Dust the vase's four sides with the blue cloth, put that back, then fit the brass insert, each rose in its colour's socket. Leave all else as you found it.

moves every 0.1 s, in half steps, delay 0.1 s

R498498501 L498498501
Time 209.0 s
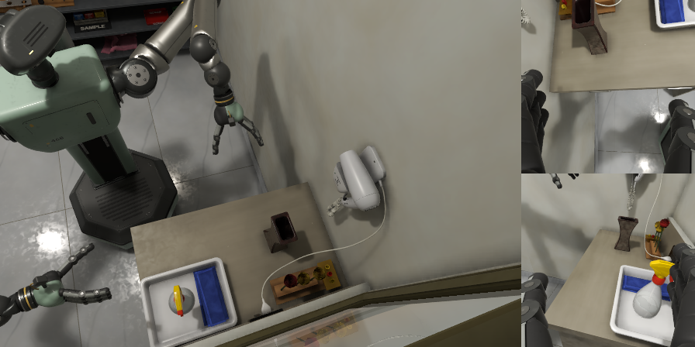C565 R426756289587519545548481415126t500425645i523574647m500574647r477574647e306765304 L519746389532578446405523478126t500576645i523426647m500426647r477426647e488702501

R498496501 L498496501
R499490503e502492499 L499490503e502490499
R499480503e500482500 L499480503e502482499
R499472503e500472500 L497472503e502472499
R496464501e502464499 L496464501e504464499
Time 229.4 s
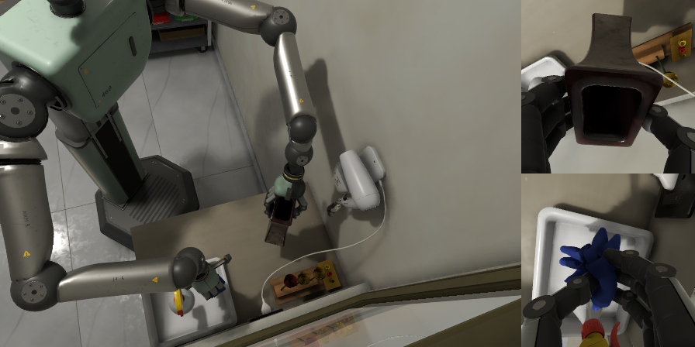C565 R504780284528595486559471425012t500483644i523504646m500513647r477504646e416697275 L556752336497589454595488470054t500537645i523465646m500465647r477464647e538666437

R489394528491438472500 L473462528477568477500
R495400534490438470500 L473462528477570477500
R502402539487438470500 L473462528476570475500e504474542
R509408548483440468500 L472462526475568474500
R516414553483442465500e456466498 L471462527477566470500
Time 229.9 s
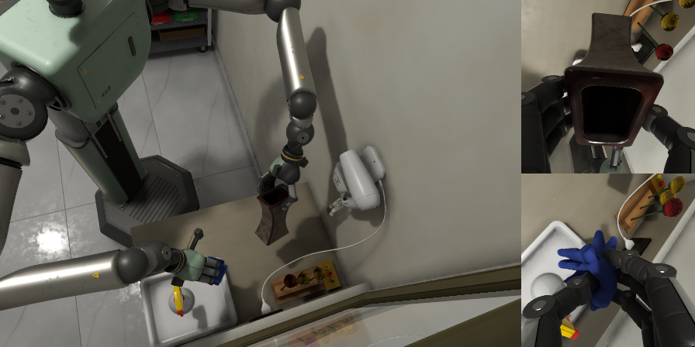C565 R503752292557582500578445470011t500484643i523504646m500513647r477502646e392683269 L549742342483580443553459426054t500537645i523465646m500465647r477464646e540660453

R521418560483442465500 L471462527479562463500
R525418562482442466500 L471460527479558456500
R526420563480442465500 L471462527478556451500
R525422562482442463500 L471462527478556451500
R524432557482440463500 L471460527478556451500
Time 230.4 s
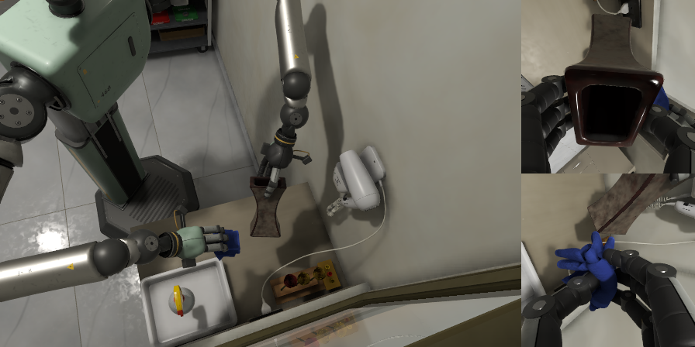C565 R510730309575562524559422519011t500484643i523504646m500513647r477502646e384677269 L541733349480577439486437424054t500537645i523465646m500465647r477464646e540651463

R522448546482440466500 L472462526478552454500e490464530
R519470531480442465500 L479470521482542463500e492474526
R513488517482442463500 L484478515488530474500e495484519
R510504510482440463500r500483490 L490488510492516486500e497496510
R508506507482444466500 L496494505496506495500e500502503
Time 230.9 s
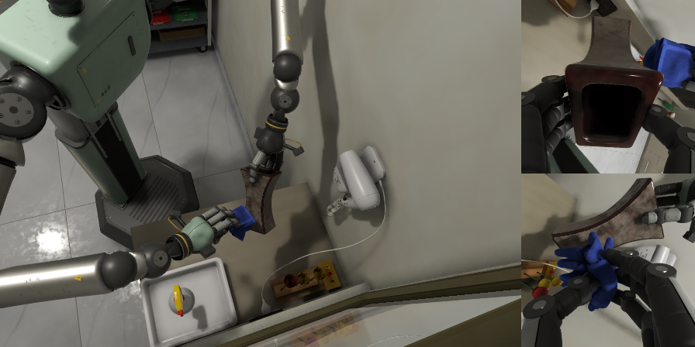C565 R515720318570545555512416552011t500484643i523504646m500513647r477502645e387678269 L535726354482575436439440448054t500537645i523465646m500465647r477464646e537643471

R508506507485454471500
R505502506489466478500
R500500507493480488500
L496494505497500500500
R496498505498498497500
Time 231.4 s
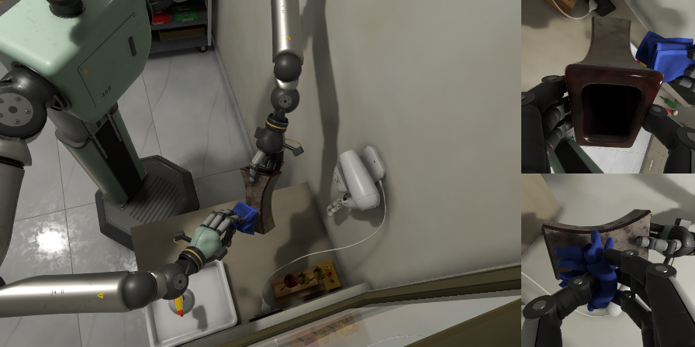C565 R516721319558538572479422559011t500484643i523504646m500513647r477501645e396682269 L535726354481575436438441449054t500537645i523465646m500465647r477464646e537643471

R497498502
hold
hold
hold
hold
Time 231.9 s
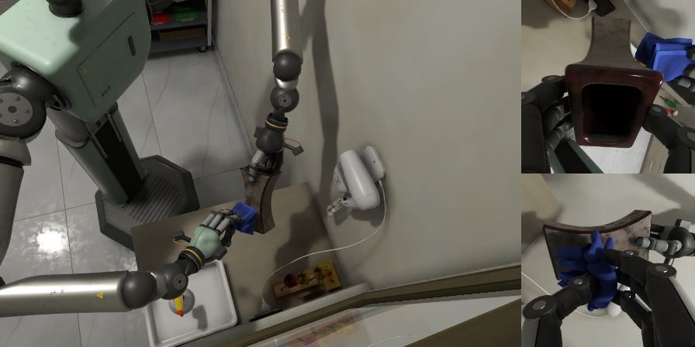C565 R516722319558538572479422559011t500484643i523504646m500513647r477501645e396682269 L535726354482575436438441449054t500537645i523465646m500465647r477464646e537643471

hold
L498496504497500500500
hold
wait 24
R523520520504494495500 L497496502497500500500
R545542539508492494500
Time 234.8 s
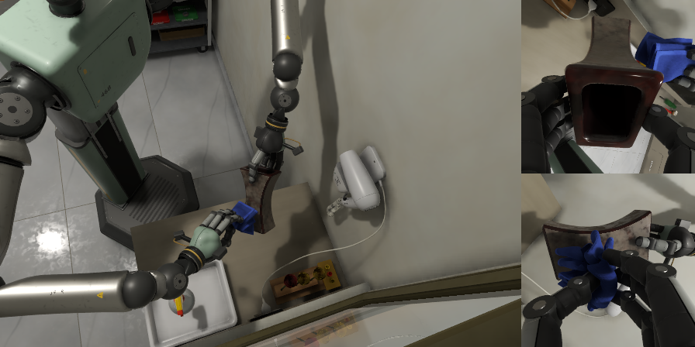C565 R516721319558538572479422559011t500484643i523504646m500513647r477501645e396682269 L535726354482574436438440449054t500537645i523465646m500465647r477464646e537643472

R548546544497500500500t500533480 L497498502496500501500
R538532536480512507500
R527518535471516512500 L494496502494500499500
R515508533470516510500e534486499
R514500532473516511500 L491492502
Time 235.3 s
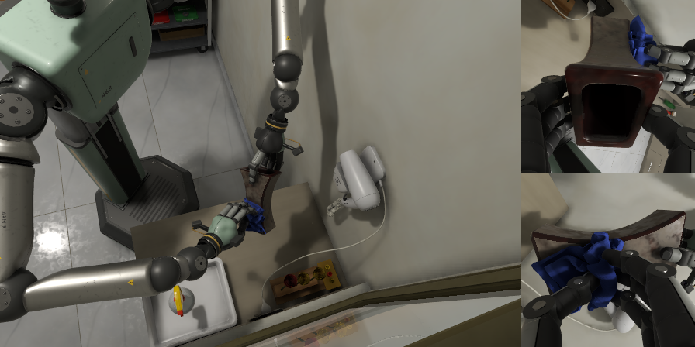C565 R527731328560546566485426566011t500484643i523503646m500512646r477501645e408688270 L535726354482574435438440449054t500537645i523465646m500464646r477464646e537644472

R514492535477514510500 L490490497
R497492545486506505500
R480492556i500483491 Lt500462486i500529493r500524495
R471492560500496497500 L487488493491504502500
R476488554503496498500
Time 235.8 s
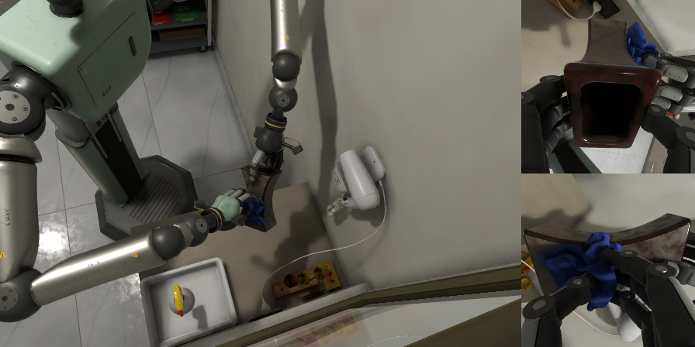C565 R527730336562559551497437578011t500483643i523502645m500512646r477500644e412685270 L536727355484575436439442447055t500535645i523464646m500463646r477462646e537643472

R503484528
R536478500
R554472489 Lt500462484i500527494
R550474490
R514494505
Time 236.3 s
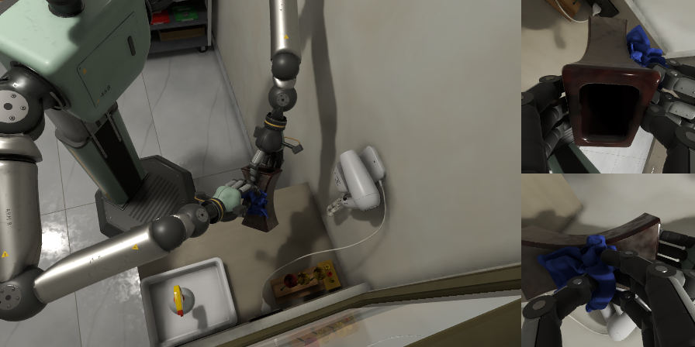C565 R530724339562558552496436577011t500483643i523502645m500512646r477500644e416684271 L536727355485575435439441447054t500535645i523463647m500462646r477462646e537643472

R474520522
R450534533
R453532534
R489512516
R529492495
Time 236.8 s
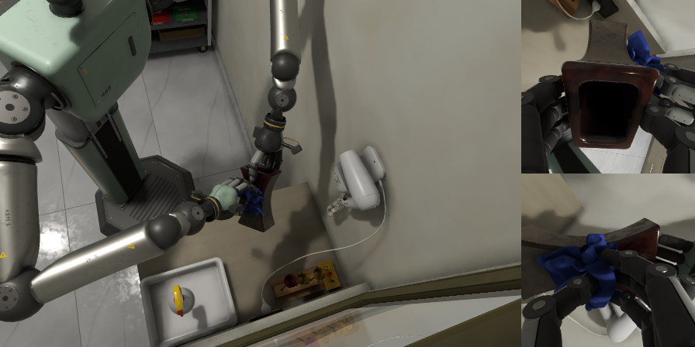C565 R525727342563558552495436577011t500483643i523502645m500512646r477500644e413685270 L535727355484575436439441447054t500534644i523462647m500462646r477461646e537644472

R552478486
R550478487e545488506
R523504485499498498500
R491540479497500500500
R468564474496502501500
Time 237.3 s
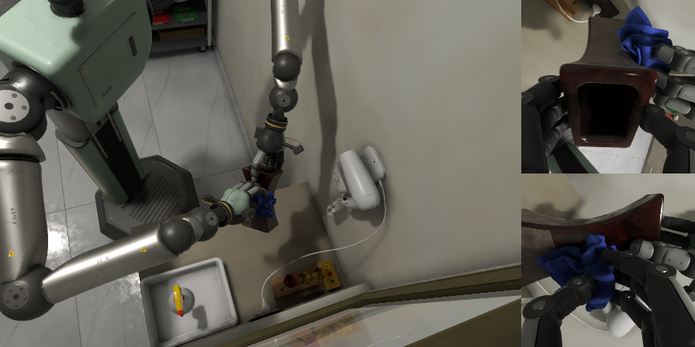C565 R533723337562558553495436577011t500484643i523502645m500512646r477501644e418683271 L536727355484574435439441447054t500534644i523462647m500462647r477461646e537644472

R460572470494502502500
R468568464494502502500
R484558459494502502500
R487556457494502502500
R488548461494502502500
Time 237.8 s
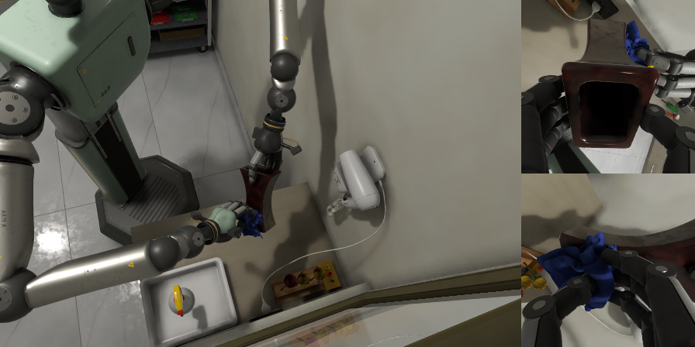C565 R526740325563562548499440580011t500483643i523502645m500512646r477501644e408687270 L535727354484575436439442447055t500534644i523462647m500462646r477461646e537643472

R505520471
R530488480
R544474479
R543476484
R511486512
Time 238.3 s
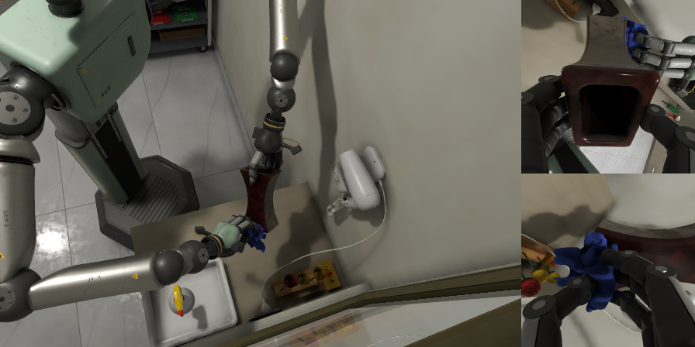C565 R530741318562563546500441581011t500483644i523502645m500512646r477500644e411686270 L535727354485575435438442447055t500534645i523462647m500462646r477462646e537643472

R475502537500498500500e492498499
R454520535
R459526522 Li500527494m500526495r500524496
R490500523502498499500
R523462533503496498500 L496490495
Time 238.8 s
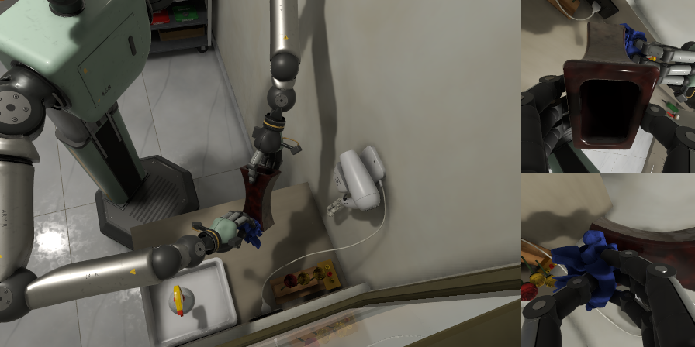C565 R526742322562563546500441581011t500483644i523502645m500512646r477500644e408686270 L534727355484575436439442447055t500534645i523463647m500462646r477462646e537643472

R532444546505494496500
R520446550505494496500
R487458525509494496500
R457464493514490492500
R445466467520486490500
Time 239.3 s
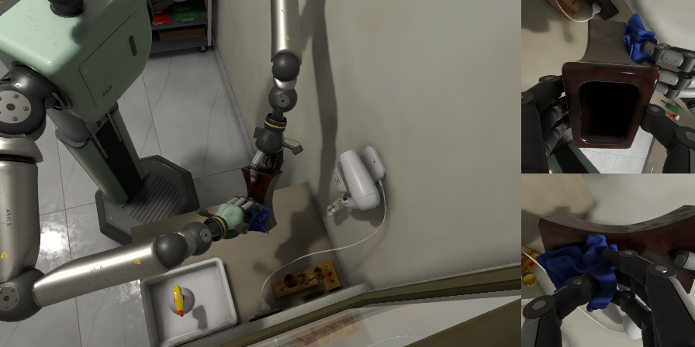C565 R530731330562559551496437577011t500483644i523502645m500512646r477501644e411685270 L535727354484574435439441447054t500534645i523463647m500462646r477462646e537643472

R447462457525482486500
R460468465525482486500
R473476478522484489500i500482490
R487486490512490493500
hold
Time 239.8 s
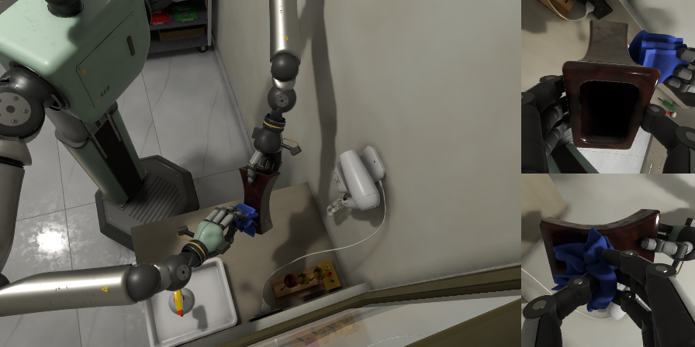C565 R518722321559541570480424561011t500484643i523503646m500512647r477501645e398682269 L534726353482573434438440450054t500535645i523463647m500462646r477462646e537644472

R498496504500498497500
hold
hold
R497498502500500500500
hold
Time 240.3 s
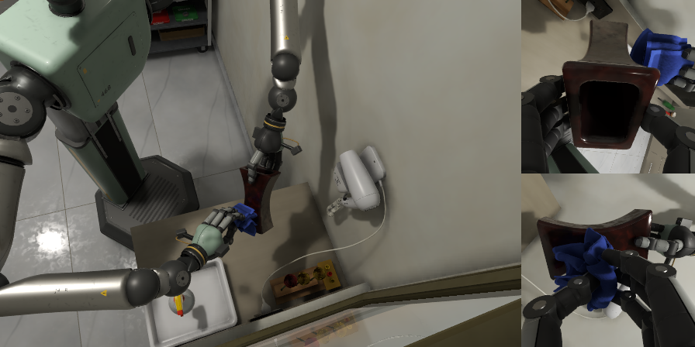C565 R517722321558539572478423559011t500484643i523503646m500513647r477501645e397683269 L534726354482573434438439450054t500535645i523463647m500462646r477462646e537644472

hold
hold
hold
hold
hold
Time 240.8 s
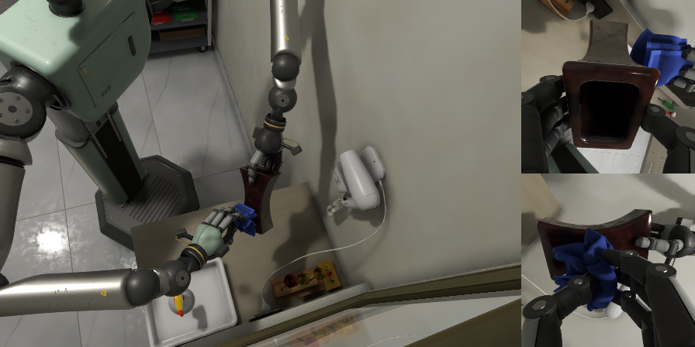C565 R517722321558539572479422559011t500484643i523503646m500513647r477502645e397682269 L534726353482573434438439450054t500535645i523463647m500462646r477462646e537644472

hold
hold
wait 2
L497496502497486520500
L497494502497470542500
L500494503495456559500
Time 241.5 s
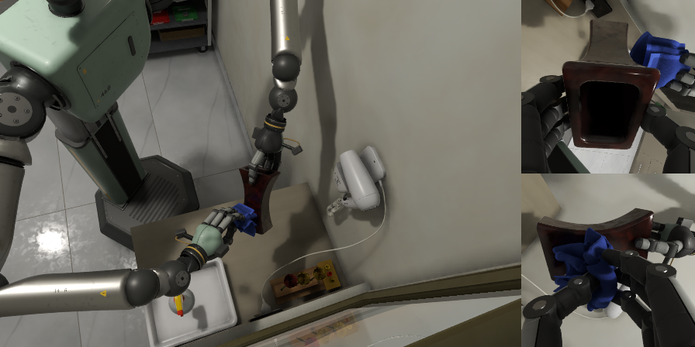C565 R517722321558539572479422559011t500484643i523503646m500513647r477502645e397682269 L534726353480571432449433446054t500535645i523463647m500462646r477462646e538645473

L501494502493444570500
L500496503495438576500
R498496504 L498496504495436576500
L500494503495438576500e491550537
R501502504500498497500 L500496503494440575500
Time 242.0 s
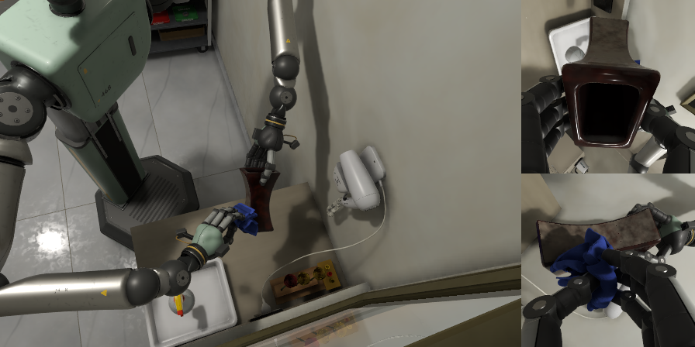C565 R518722321558539572479422559011t500484643i523503646m500513647r477502645e397682269 L534725353479553418533425443054t500535645i523463647m500462646r477462646e537660483

R518520514506496495500 L498496501495448562500
R535538526508494494500e549526508 L498496501496460548500
R540540532497500500500e550518507 L501496502496478528500
R534532532483510508500e539510505
R524520535474516512500
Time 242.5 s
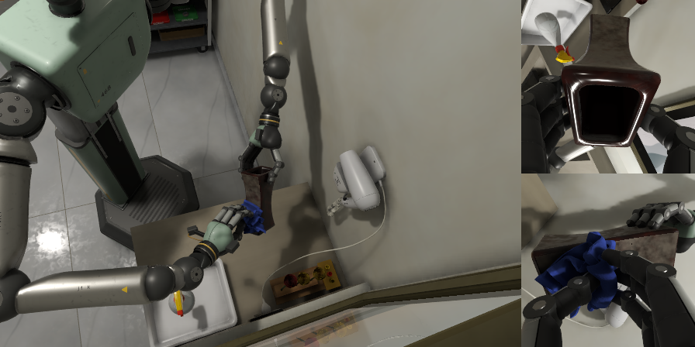C565 R525729326558538572478422559011t500484643i523503646m500513647r477502645e405687270 L535725352488543411579449465054t500535644i523463647m500462646r477462647e534669490

R517508535471516512500
R511496537474514509500
R509486541480510507500
R500468550500498500500
R494450558517488492500 Li500525495
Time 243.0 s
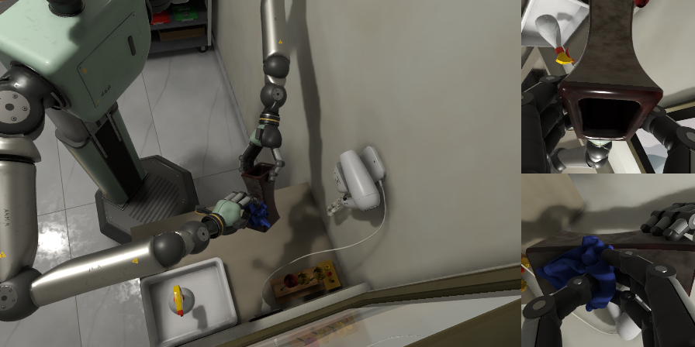C565 R529729335562556555493434575011t500484643i523502645m500512646r477501645e412686270 L535725353489544411579449465054t500535644i523464646m500463646r477462647e534669490

R484436558522486489500
R482438552516488491500 L488490494
R496486521505494496500
R512538486491502502500
R518566461480510507500
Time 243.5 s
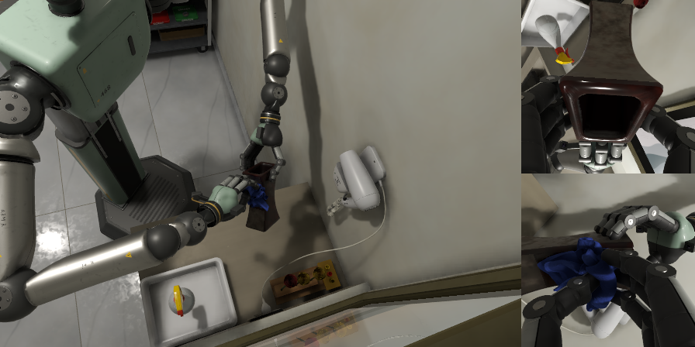C565 R527720342561548564486428568011t500484643i523503645m500512646r477501645e411685270 L536725354489544411579449465054t500535644i523464646m500463646r477462647e534669491

R514568446474516512500
R503558438473516513500
R492550430473516513500e508484497
R487546424476514511500
R488540431482510506500
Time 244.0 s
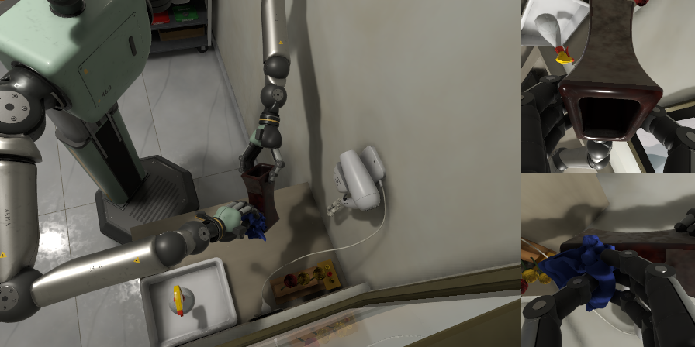C565 R529736325562567541504445583011t500483644i523502645m500512646r477501644e413684270 L535725353489544411579449465054t500535644i523464646m500463646r477462647e534669490

R495508486496502501500
R504472548508494497500
R509454578518486491500
R506450581523484487500
R500444576526482485500 L497496502
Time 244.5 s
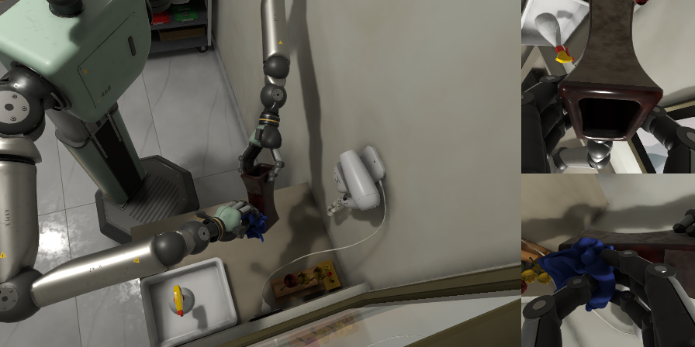C565 R529734329562563547500440580011t500483644i523502645m500512646r477501644e413684270 L535725353489544411579449465054t500535644i523464646m500463646r477462647e534669490

R492440569529480485500
R485432562525482486500
R481436555519486488500
R496484521505494496500e508498501
R512540486492502503500e521504504
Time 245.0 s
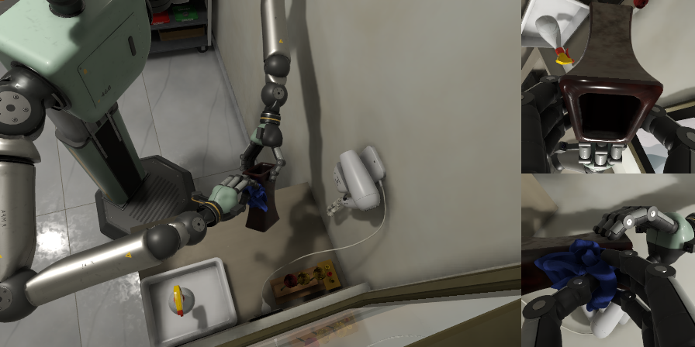C565 R526718343561546565485427567011t500484643i523502646m500512647r477501645e411686270 L536725354489544411579449465054t500535644i523464647m500463646r477462647e534668491

R520568460482510509500e524504505
R514568446474516512500
R504558436470518513500
R492552430471516512500
R487548424476514511500
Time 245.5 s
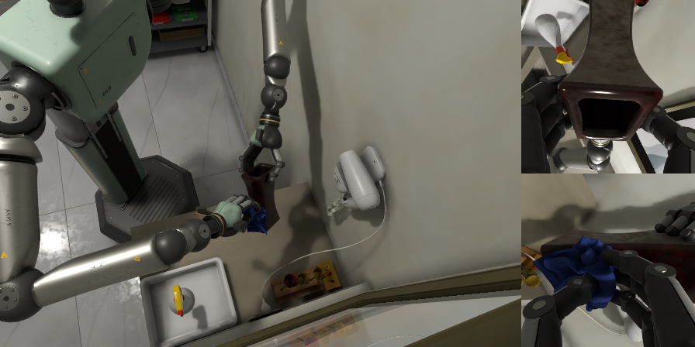C565 R529734329562563546500441581011t500484643i523502645m500512646r477501645e413685270 L535725353489544411579449465054t500535644i523464646m500463646r477462647e534669490

R488540429482510509500
R495510481494502502500
R503478540506496495500
R508462570514490492500
R503460563517488492500
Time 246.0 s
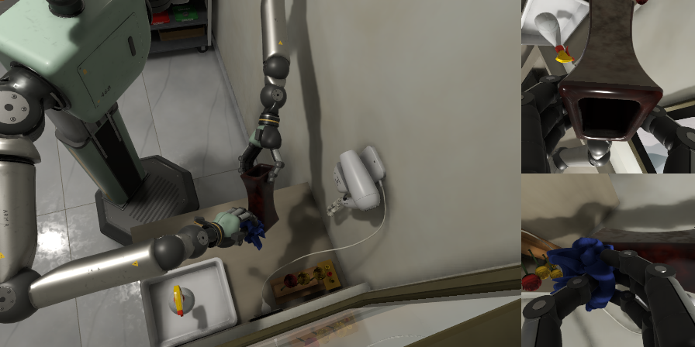C565 R529737324562567541504445583011t500483644i523502645m500511646r477501644e412684270 L535725352488544411578449465054t500535644i523464646m500463646r477462647e534669490

R486460528518486491500
R469462489520486490500
R456460466525484486500
R453460458526482485500e447484493
R460466465525484486500
